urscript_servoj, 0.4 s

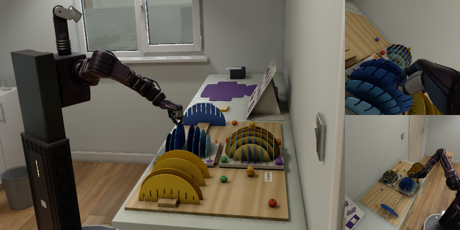R joints 56 123 -87 136 26 -62 101, 241 -518 150, 4 -22 -98, 54 -82 20, 0, tips 18 34 103, 18 45 105, 5 33 54, -8 32 49, -18 32 46. Torso joints 691. Base. Camera -858 -1655 683, 65 70 -30, 72 -70 -6
servoj([0.9708, 2.1435, -1.5185, 2.3763, 0.4616, -1.0753, 1.7710])
rq_move(255)
set_thumb([0.018, 0.034, 0.103])
set_index([0.018, 0.045, 0.105])
set_middle([0.005, 0.033, 0.054])
set_ring([-0.008, 0.032, 0.049])
set_little([-0.018, 0.032, 0.046])
set_torso([0.691])
set_base([0.000, 0.000, 0.0000])

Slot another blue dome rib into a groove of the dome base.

servoj([0.9737, 2.1253, -1.5491, 2.3721, 0.4281, -1.0800, 1.7959])
set_thumb([0.018, 0.041, 0.101])
set_index([0.017, 0.039, 0.103])
set_base([0.000, 0.000, 0.0001])
